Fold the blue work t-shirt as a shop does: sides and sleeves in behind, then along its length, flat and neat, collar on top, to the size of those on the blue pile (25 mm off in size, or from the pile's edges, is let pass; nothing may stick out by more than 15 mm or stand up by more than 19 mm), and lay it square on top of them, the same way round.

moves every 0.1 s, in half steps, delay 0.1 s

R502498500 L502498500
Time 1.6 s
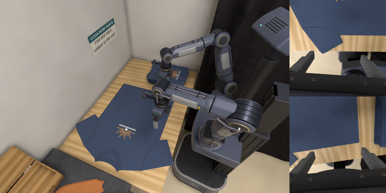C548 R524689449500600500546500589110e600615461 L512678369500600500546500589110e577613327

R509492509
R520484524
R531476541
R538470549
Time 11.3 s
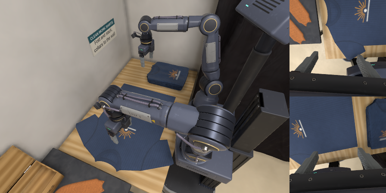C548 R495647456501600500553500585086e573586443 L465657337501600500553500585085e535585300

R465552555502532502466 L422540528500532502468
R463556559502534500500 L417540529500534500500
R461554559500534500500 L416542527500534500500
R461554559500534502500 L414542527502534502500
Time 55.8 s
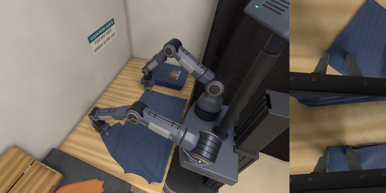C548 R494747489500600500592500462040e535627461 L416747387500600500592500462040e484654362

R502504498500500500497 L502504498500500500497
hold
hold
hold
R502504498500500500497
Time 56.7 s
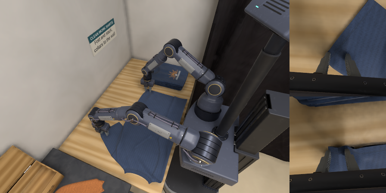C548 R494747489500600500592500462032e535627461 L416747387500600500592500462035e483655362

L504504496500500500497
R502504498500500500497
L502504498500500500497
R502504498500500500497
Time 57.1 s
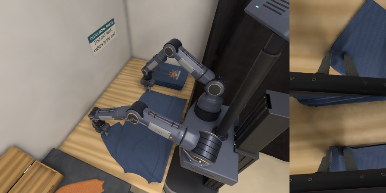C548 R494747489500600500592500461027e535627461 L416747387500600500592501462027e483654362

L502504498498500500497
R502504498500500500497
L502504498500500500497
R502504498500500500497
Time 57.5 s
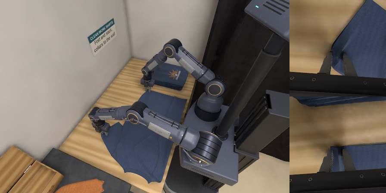C548 R494747489500600500592500461022e535627461 L416747387499600500592500462022e483654362

L504504496500500498497
R502504498500500502497
L504504496500500500497
R502504498500500500497
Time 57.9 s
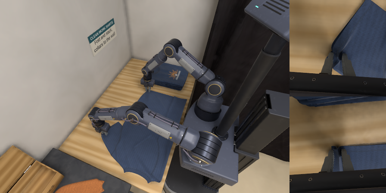C548 R494747489500600500592500461017e535627461 L416747387500600500592500462017e483655362

L502504498500500500497
R500504498500500500497 L502504498
L502504498500500500497
R500504498500500500497
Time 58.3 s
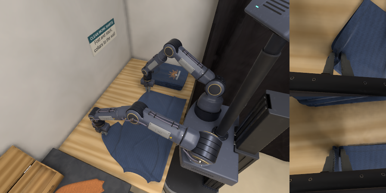C548 R494747489500600500592500461013e535627461 L416747387500600500592501462012e483654362

L502504496500500500497
R502504498500500500497
L502504498498500498497
hold
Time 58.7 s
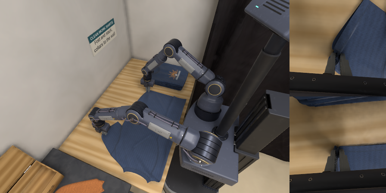C548 R494747489500600500592500461007e535627461 L416747387500600500592501462005e483654362

L504504496500500500497
hold
hold
hold
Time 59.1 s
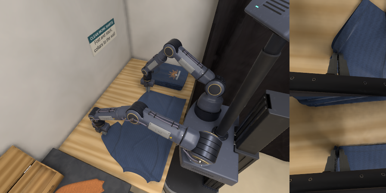C548 R494747489500600500592500461007e535627461 L416747387500600500592501462002e483654362

hold
L502504498500500500508
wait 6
L502504496500500500490
L504502496e501508508
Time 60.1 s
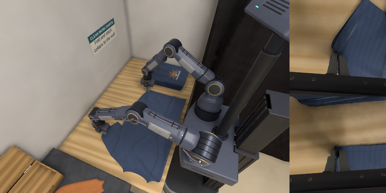C548 R494747489500600500592500461007e535627461 L416747387500600500592501462003e483654362

R502500498502500502500 L504496496e505500508
R504496500 L506488494e506488504
R506492498502500502500 L509476493500500502500e506468498
R506488498502500504495 L513468493502500504500e510456501
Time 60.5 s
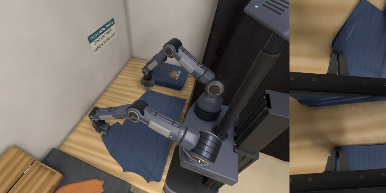C548 R494746489499600500592501461006e536626461 L417745386499600500592501462002e484653363

R506484496502500506500 L517460493502500504500
R508484495502500506500 L519454491502500506500
R508482495504500506500 L521450490504500506500
R508480495504500506500 L525446488504500506500
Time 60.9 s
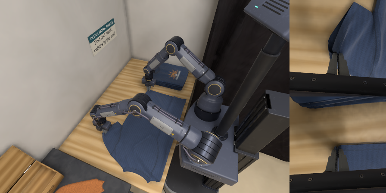C548 R496744489496600502592505461004e538623461 L420737385495600502592505462002e487641364

R510480495503500508500 L529442486503500508500
R512480495503500508500 L533440485503500508500
R517478493503500510500 L539438483503500508500
R517478493505500510500 L542442481503500508500e545430492
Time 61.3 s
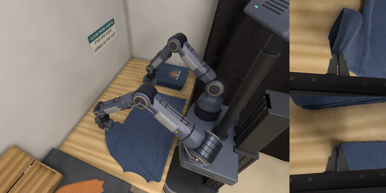C548 R497740488491599504592510461004e541618460 L425727383490599504592510462002e494625362

R517480493505500510500 L546442480503500510500
R517482491505500508500 L548446478503500510500
R517484491503500508500 L550450478503500508500
R519482491503500510500 L552454476503500508500
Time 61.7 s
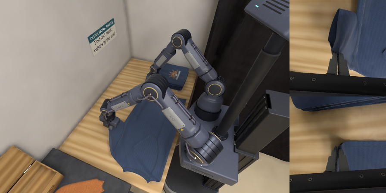C548 R501736487483598507591519462004e546612460 L436714379483598507591519462002e505609359

R519484491503500510500 L554458476503500508500
R521486492505500508500 L556462476503500508500
R519488491503500508500 L554466476503500508500
R517490491503500508500 L552470476503500508500
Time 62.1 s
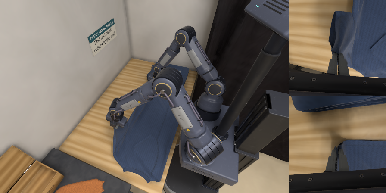C548 R505733485477597510589525463004e551608460 L446705374477597510589525463002e515598352

R517492493504500506500 L548474478504500506500
R515492493504500506500 L544478481504500506500
R513492493 L537482483
R510494495502500504500 L531486484500500504500e531486490
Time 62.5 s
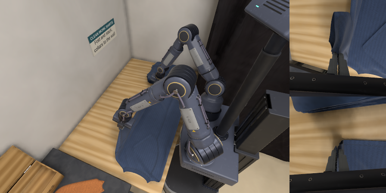C548 R508731484472595512588531463004e555606460 L456700370472595512588531463002e525590345

R508496495502500504500 L523490488e524490496
L517492493502500502500e516494495
R504498498 L510496495e506496496
R502498498 Le502498500
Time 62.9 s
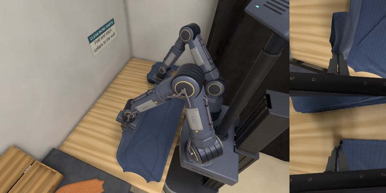C548 R509731483470595512587532463004e557605460 L460699368470595513587532464002e530587343

hold
L500498498
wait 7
R500498500 L500498500
R498498500 L498498500 B498500500
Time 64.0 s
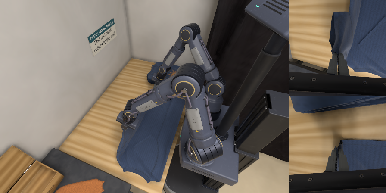C548 R509731483470595512587532463004e557605460 L460699368470595513587532464002e530587343

R494498502 L494500502 B496500500
R492498503 L492498501 B494500500
R488498505 L488498505 B493500500
R484498505 L485498507 B491500500
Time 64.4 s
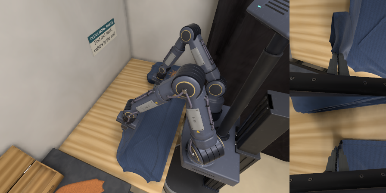C548 R509731483470595512587532463004e557605460 L460698368470595513587532464002e531588343

R479498506 L481500507 B489500500
R479498508 L479498506500500502500 B487500500
R477498508 L477498508 B486500500
R475498510 L475498510 B485500500
